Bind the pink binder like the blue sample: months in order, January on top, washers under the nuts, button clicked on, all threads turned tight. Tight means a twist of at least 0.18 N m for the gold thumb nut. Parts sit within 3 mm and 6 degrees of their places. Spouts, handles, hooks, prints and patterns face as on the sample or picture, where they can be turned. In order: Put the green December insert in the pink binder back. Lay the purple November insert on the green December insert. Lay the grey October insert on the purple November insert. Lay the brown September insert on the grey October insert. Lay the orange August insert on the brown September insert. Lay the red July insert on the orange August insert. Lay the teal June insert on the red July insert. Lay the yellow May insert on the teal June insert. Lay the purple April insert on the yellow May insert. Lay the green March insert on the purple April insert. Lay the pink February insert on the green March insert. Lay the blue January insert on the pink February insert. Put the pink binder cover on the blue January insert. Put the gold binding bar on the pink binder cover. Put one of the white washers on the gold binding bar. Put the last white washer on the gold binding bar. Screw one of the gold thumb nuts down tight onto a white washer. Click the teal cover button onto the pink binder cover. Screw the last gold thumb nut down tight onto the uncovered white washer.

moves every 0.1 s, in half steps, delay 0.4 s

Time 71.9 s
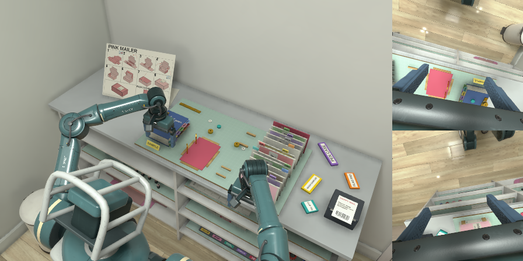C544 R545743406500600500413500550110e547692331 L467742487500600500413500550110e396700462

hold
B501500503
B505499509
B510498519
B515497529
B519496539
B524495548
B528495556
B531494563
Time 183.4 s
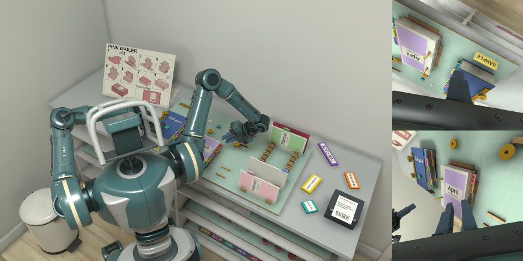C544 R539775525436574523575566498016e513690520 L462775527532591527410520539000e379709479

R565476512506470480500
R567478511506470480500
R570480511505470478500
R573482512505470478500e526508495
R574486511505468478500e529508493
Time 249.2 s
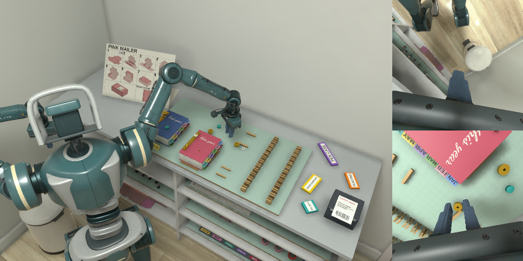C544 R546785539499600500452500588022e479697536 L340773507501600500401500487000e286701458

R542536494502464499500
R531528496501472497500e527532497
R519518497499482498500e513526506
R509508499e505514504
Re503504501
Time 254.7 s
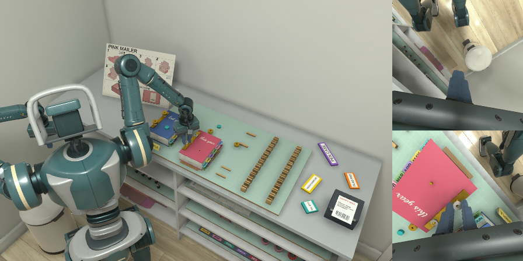C544 R492784527500600500410501456016e436679526 L340773507500600500401500487000e286701458

R499512506
R499516503
R498516501
R500514500
R500510500
R500506500
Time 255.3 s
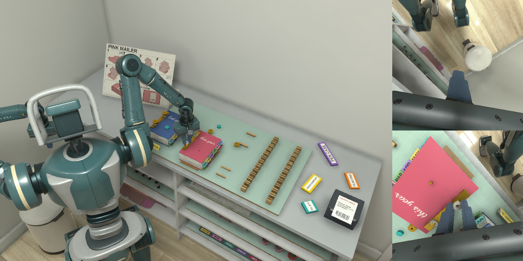C544 R492786528500600500410501456016e437679527 L340773507500600500401500487000e286701458

hold
hold
hold
R500504500
R500508500500500500512
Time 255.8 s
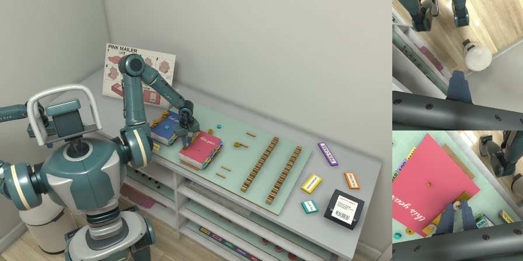C544 R492788528500600500410501456016e439679528 L340773507500600500401500487000e286701458

hold
R500502500
hold
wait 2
R500480500
R501462502500500500510
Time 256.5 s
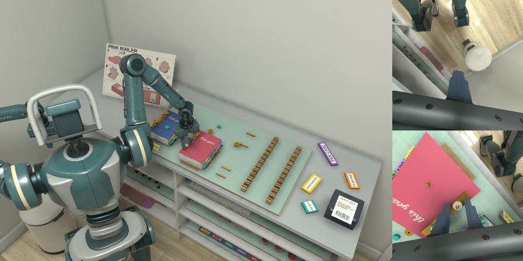C544 R492789528500600500410501456028e440680528 L340773507500600500401500487000e286701458

R502458503
R508468509
R523482528500498500500
R539492548500496500500e525510520
R553498566500496500500e541518530
R562500576500496500500e549524537
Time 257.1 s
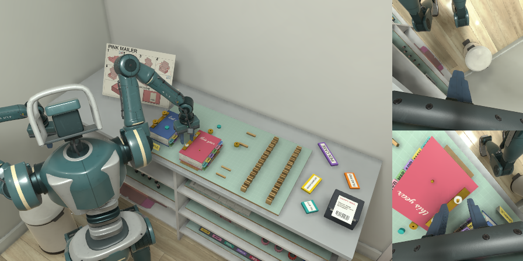C544 R493782529501600500410501456038e434679526 L340773507500600500401500487000e286701458

R564510580500494500500
R563522578500494500500
R561536575500496500500
R559546571500496500500
R551548562502496499500
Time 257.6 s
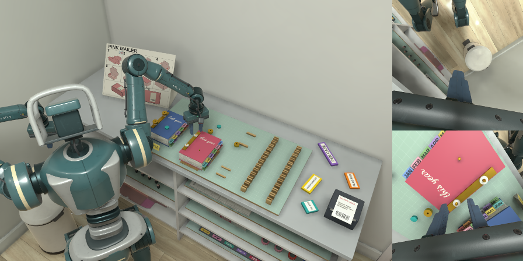C544 R506781546500600500412500452038e444685535 L340773507500600500401500487000e286701458

R541544552502496499500e550540522
R528540535
R514534517
R504520507
hold
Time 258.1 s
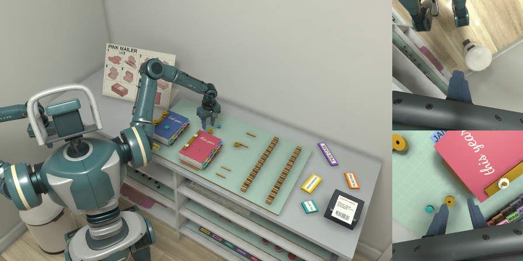C544 R519791562500600499414500449038e456695544 L340773507500600500401500487000e286701458

R500500500
hold
hold
R500510500500498500500
R502522499503498501500
R502528499
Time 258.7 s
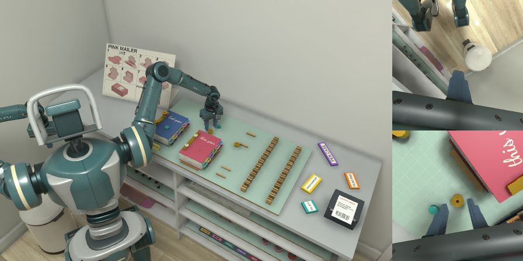C544 R522797566501600500414500448038e462700547 L340773507500600500401500487000e286701458

R499528498
R499522498
R500516500
hold
hold
R500500500
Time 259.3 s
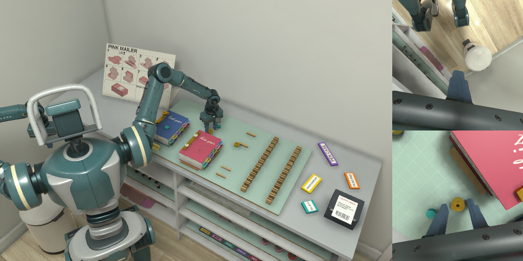C544 R522803566500600501415501448038e464703547 L340773507500600500401500487000e286701458

R500500500500500500462
hold
hold
hold
hold
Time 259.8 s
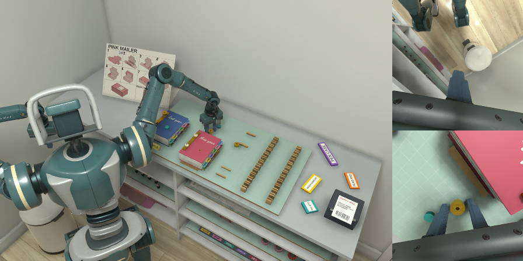C544 R522804566500600501415501448035e465703548 L340773507500600500401500487000e286701458

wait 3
R500480500
R500462500
R496458498500496500500
R491464494500492500500
R482462483500486500500e480466480
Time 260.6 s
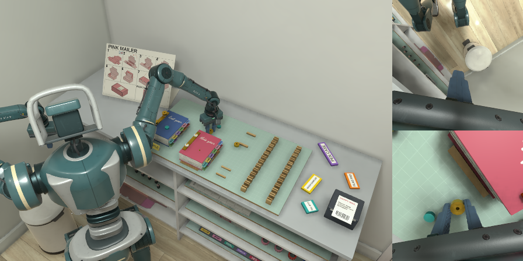C544 R522803566500600501415501448027e464703548 L340773507500600500401500487000e286701458

R471456474499478498500e471454471
R462450468499470498500
R456448462500466500500
R450456456498464501500
R446468454498464501500e451462465
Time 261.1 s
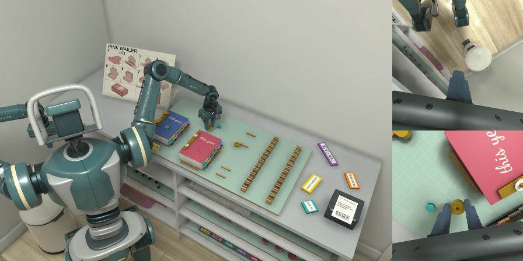C544 R518792562501600501421501439027e458695543 L340773507500600500401500487000e286701458

R447480456498466501500e449474474
R451488458500470500500
R465492468500478500500
R478494481498486501500
R490498492498492501500
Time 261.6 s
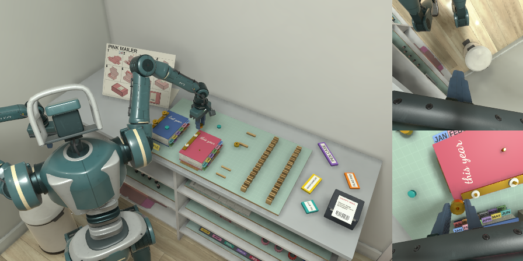C544 R506782551501600501444501417027e446683533 L340773507500600500401500487000e286701458

hold
hold
hold
R505508497
R510518493
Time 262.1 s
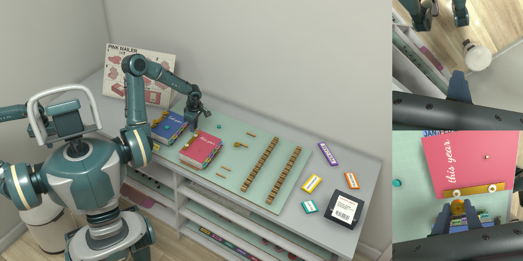C544 R500780546501600501455501411027e442680529 L340773507500600500401500487000e286701458

R513522491
R513518494
R508510497
hold
hold
R500504500
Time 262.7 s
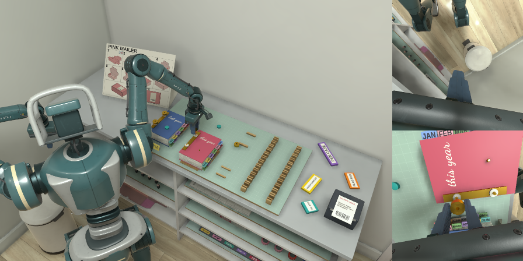C544 R502784545500600500454501411027e446681530 L340773507500600500401500487000e286701458

R500506500
R499510498
R499512498
R500510500
R500508500
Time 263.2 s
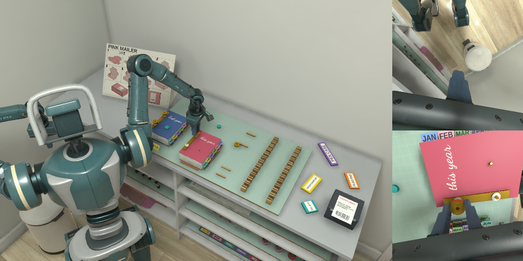C544 R503785545501600500454501411027e447681530 L340773507500600500401500487000e286701458

hold
hold
hold
R500504500500544500500
R500504500500590500500
R500504500500612500500e467536541
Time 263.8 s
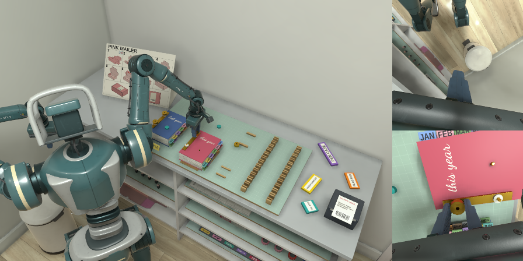C544 R503787545501600500454501411027e448682531 L340773507500600500401500487000e286701458

R500504500500614500500
R500504500500614500500
R500504500500612500500e474540534
R500504500500612500500
R500504500500614500500
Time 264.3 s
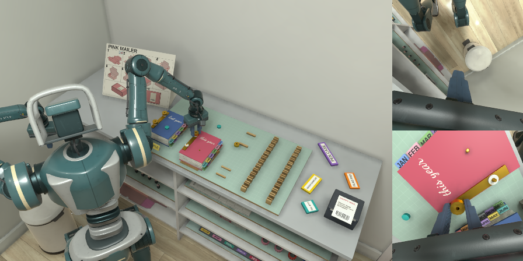C544 R503787545501600501407501463027e442688539 L340773507500600500401500487000e286701458

R502504499500614500500e481542529
R502504499500614500500
R503504501500614500500
R503504501500614500500e487538520
R503504501500612500500
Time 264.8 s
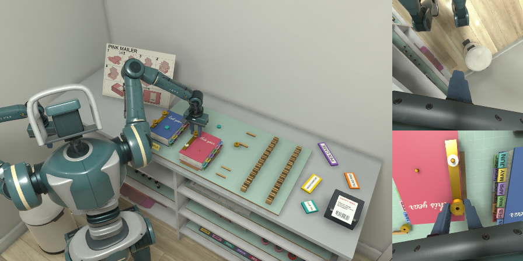C544 R503787545501600501419500559027e435699547 L340773507500600500401500487000e286701458

R503504501500612500500
R503504501500614500500e491534515
R503504501502614499500
R503504501502614499500
R503504501502614499500
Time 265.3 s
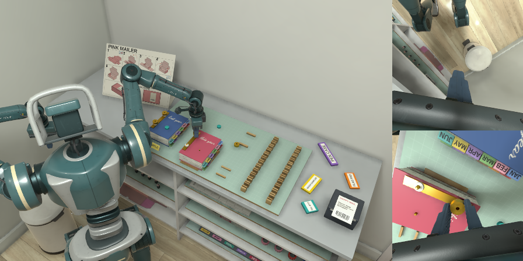C544 R503787545501600501507499600027e431709552 L340773507500600500401500487000e286701458

R503504501502614499500e497526509
R503504501502612499500
R502502499500614500500
R502502499500614500500
R502502499500614500500e502524506
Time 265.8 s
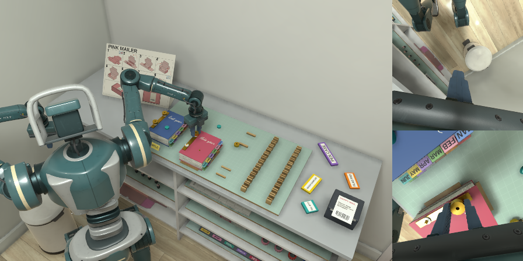C544 R503787545501600501589499546027e429717555 L340773507500600500401500487000e286701458

R502502499500614500500
R503502501500614500500
R503502501500606500500
R502502499500568500500
hold
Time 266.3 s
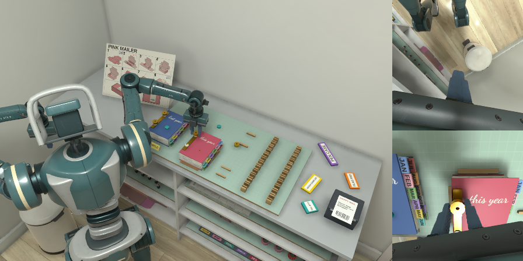C544 R503787545501600500591500458027e428723557 L340773507500600500401500487000e286701458

hold
hold
R502502499500502500510
R502502499500502500509
hold
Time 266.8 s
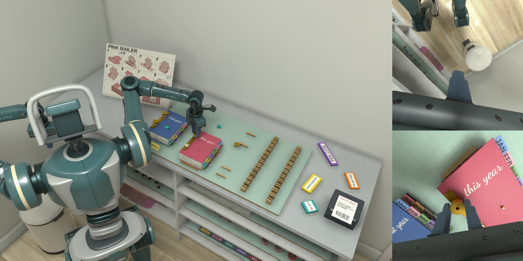C544 R503787545501600500551500414027e428728558 L340773507500600500401500487000e286701458

hold
R501500502502476499500e501488497
R501500502502434499500
R498500501500404500500
R500500500500394500500
R500500500500392500500e501474494
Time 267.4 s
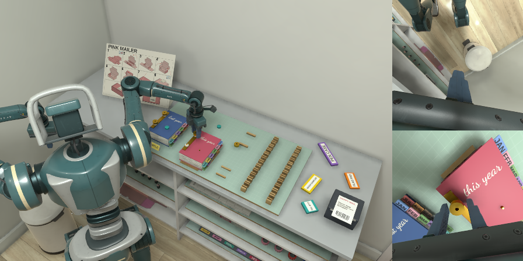C544 R503788544501600500552500414036e428727558 L340773507500600500401500487000e286701458

R500500500499392498500
R500500500499392498500
R500500500500392500500e504472492
R500500500500392500500
R500500500500392500500
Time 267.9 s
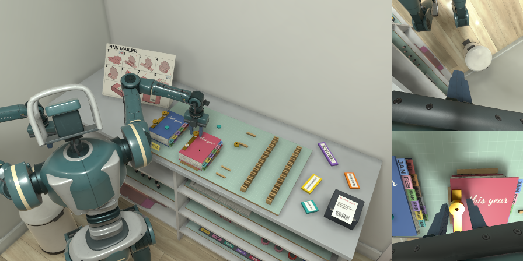C544 R503788545501600501599499485036e429721556 L340773507500600500401500487000e286701458

R500500500499392498500e505470489
R500500500499392498500
R498500501500392500500
R500500500500392500500e510466486
R500500500500392500500
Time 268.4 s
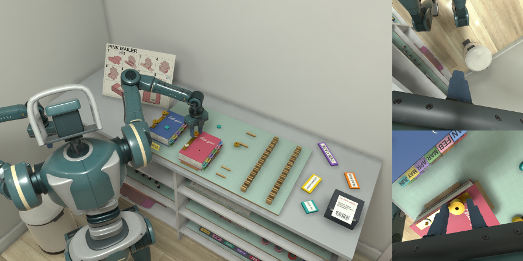C544 R503788545501600501568499574036e430714554 L340773507500600500401500487000e286701458

R499500498500392500500
R500500500499392498500e511464481
R500500500499392498500
R500498500500392500500
R500500500500390500500e518462476
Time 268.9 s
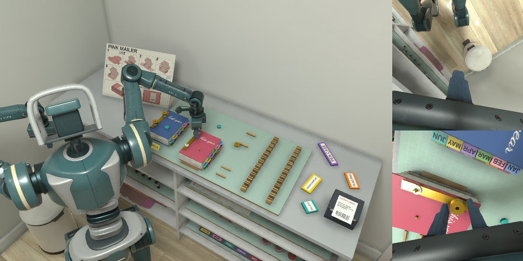C544 R503788545500600501476499597036e433706551 L340773507500600500401500487000e286701458

R498500501500392500500
R500500500499392498500
R500500500499392498500e523460470
R500500500500392500500
R500500500500392500500
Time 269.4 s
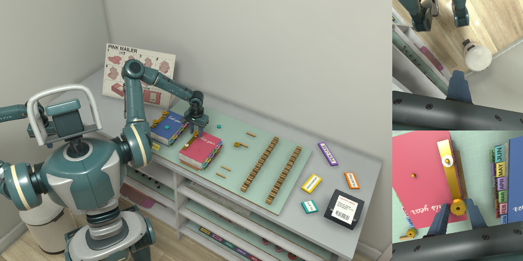C544 R503788545500600501406500533036e437696545 L340773507500600500401500487000e286701458

R500500500500392500500e531464463
R500500500500416500500
R500498500500458500500
hold
hold
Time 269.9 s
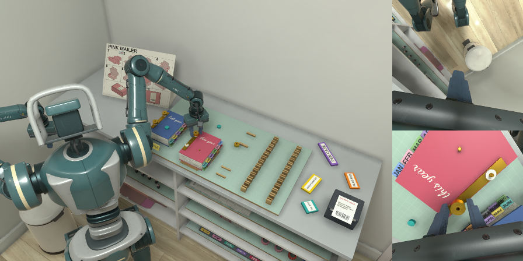C544 R503788545501600501420501440036e445686536 L340773507500600500401500486000e286701458

R500500500500502500464
hold
hold
hold
hold
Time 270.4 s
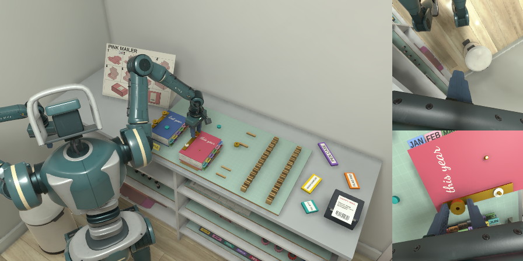C544 R503788545500600501440501420036e446684534 L340773507500600500401500487000e286701458

hold
R500500500500524500500
R500502500500566500500
R500502500500596500500e472532533
R500502500500606500500
R500502500500610500500e472538533
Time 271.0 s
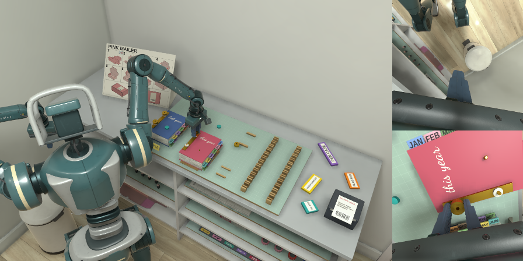C544 R503788545500600501439501421025e445685535 L340773507500600500401500487000e286701458

R500502500500610500500
R500502500500608500500
R500502500500608500500e480540528
R500502500500610500500
R500502500500610500500
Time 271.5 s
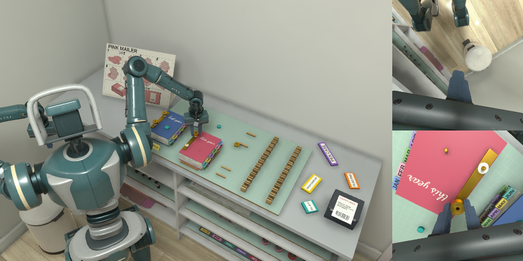C544 R503788545500600501400500498025e438694544 L340773507500600500401500487000e286701458

R500502500500608500500e489536519
R500502500501608502500
R502502499501610502500
R500502500501610502500
R500502500501608502500e493528512
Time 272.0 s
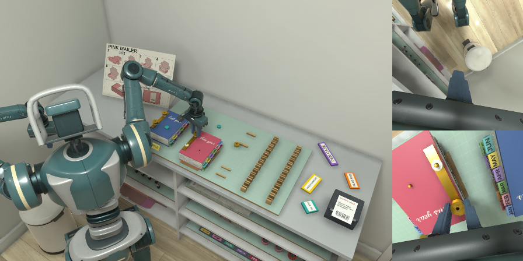C544 R503788545501600501443500582025e433705550 L340773507500600500401500487000e286701458

R500502500501608502500
R502502499501610502500
R502502499500610500500e497526509
R502502499500610500500
R502502499500608500500
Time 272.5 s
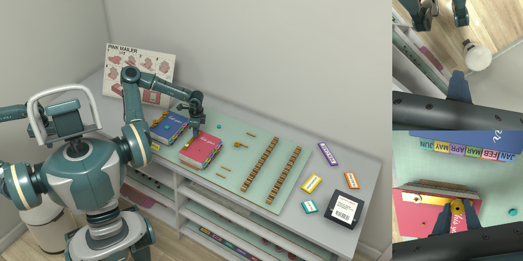C544 R503788545501600501537499593025e430714554 L340773507500600500401500487000e286701458

R502502499500608500500
R502502499502610499500e497522507
R502502499502610499500
R502502499500610500500
R502502499500608500500
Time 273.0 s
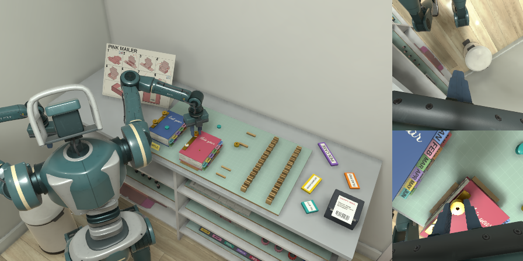C544 R503788545501600500598499520025e429721556 L340773507500600500401500487000e286701458

R502502499500608500500
R502502499501610502500e501514504
R502502499503610501500
R502502499502586499500
R502502499500544500500
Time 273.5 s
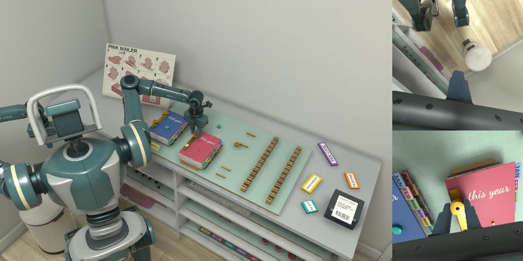C544 R503788545501600500571500430025e428728558 L340773507500600500401500486000e286701458

hold
hold
R502502499500498500511
hold
R500500500
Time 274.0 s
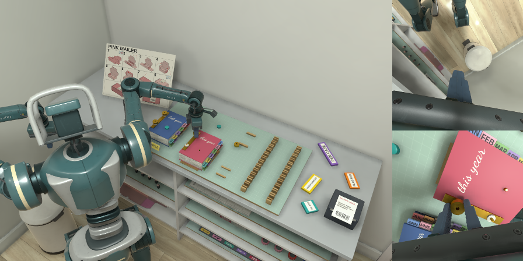C544 R503788545501600500510500401025e428730558 L340773507500600500401500487000e286701458

hold
R500500500500492500500
R500500500500456500500
R500500500500418500500
R500500500500396500500e499476496
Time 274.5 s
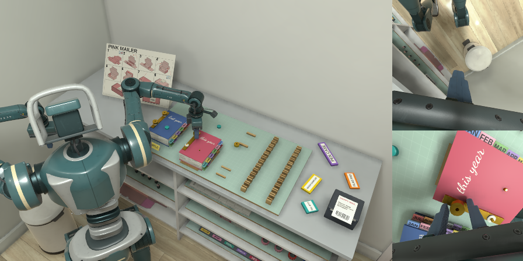C544 R503788545501600500510500400036e428730558 L340773507500600500401500487000e286701458

R500500500500392500500
R500500500500392500500
R500500500500392500500
R500500500500392500500e501476494
R500500500500392500500
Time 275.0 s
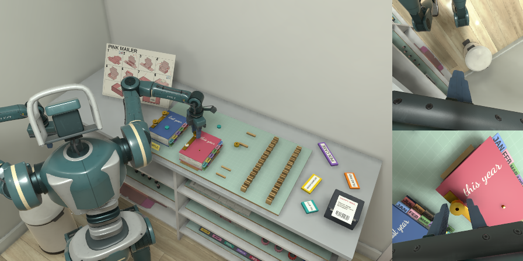C544 R503788545501600501564500423036e429726558 L340773507500600500401500487000e286701458

R500500500502392499500
R500500500500392500500e502472492
R500500500499392498500
R500500500499392498500
R498500501500392500500e505470489
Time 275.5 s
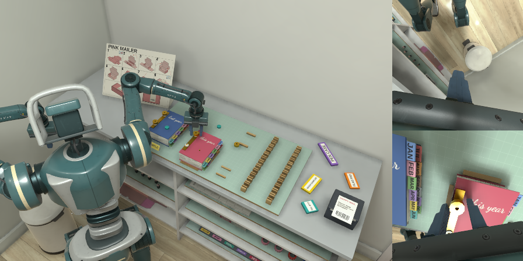C544 R503788545500600501599499511036e429721556 L340773507500600500401500487000e286701458

R500500500500392500500
R500500500500392500500
R500500500500392500500e508468487
R500500500500392500500
R500500500500392500500
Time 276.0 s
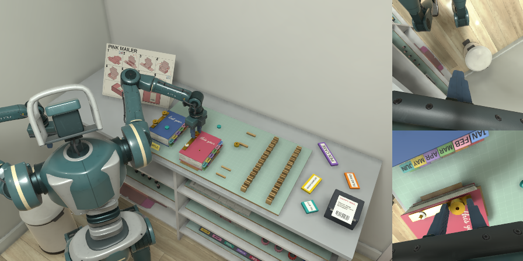C544 R503788545501600501546499589036e430713554 L340773507500600500401500487000e286701458

R500500500499392498500e510464482
R500500500499392498500
R500498500500392500500
R500500500500392500500
R500500500500392500500e520460475
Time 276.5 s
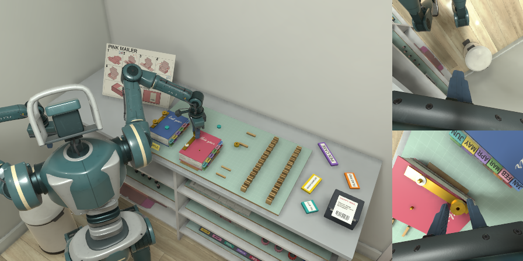C544 R503788545500600501452499588036e433704550 L340773507500600500401500487000e286701458

R500500500500392500500
R500500500500392500500e525460469
R500500500499392498500
R500498500499392498500
R500500500500400500500e530464466
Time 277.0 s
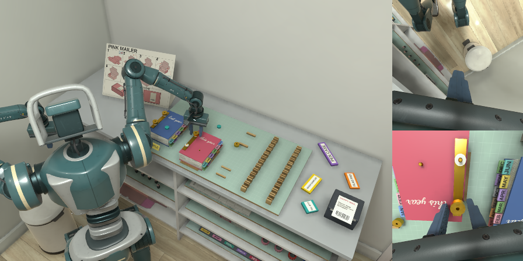C544 R503788545500600501400500509036e438694544 L340773507500600500401500487000e286701458

R500500500500436500500
hold
hold
R500500500500502500464
R500500500
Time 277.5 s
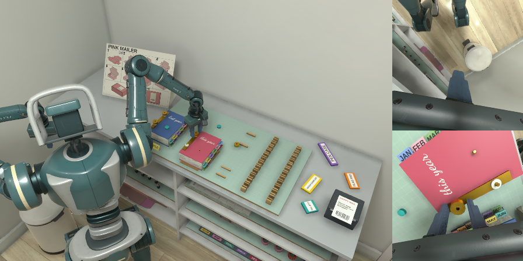C544 R503788545500600501434501425036e445686536 L340773507500600500401500487000e286701458

hold
R500500500500500500500
R500500500500506500500
R500500500500544500500
R500500500500584500500
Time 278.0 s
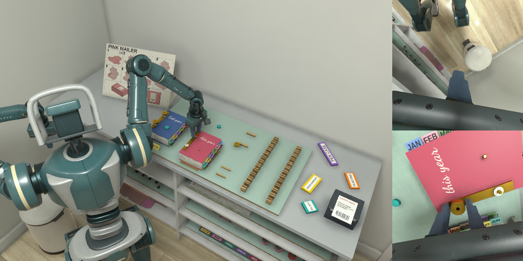C544 R503788545501600501437501423026e445686536 L340773507500600500401500487000e286701458

R500500500500604500500e473534532
R500500500500606500500
R500500500500608500500
R500500500500608500500
R500500500500608500500e482536524
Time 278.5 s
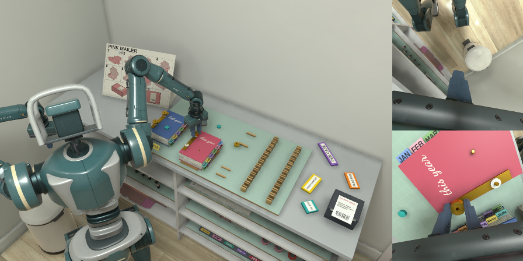C544 R503788545501600501411501454025e440691541 L340773507500600500401500487000e286701458

R500500500500608500500
R500500500500608500500
R500500500500608500500e489534519
R500500500500608500500
R502500499500608500500
